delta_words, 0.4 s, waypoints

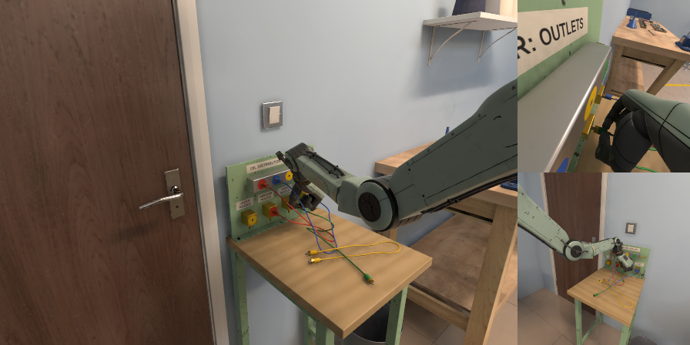R 118 483 967, -37 91 20, 83 23 51, 0, tips 21 44 128, 24 70 131, 8 54 76, -13 52 68. Base. Camera 546, -1 33 94, 100 4 0

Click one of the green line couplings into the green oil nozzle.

R left 16 up 4 away 12 tipaway 0t506525484i506475482m500500501r500499501 B500500499
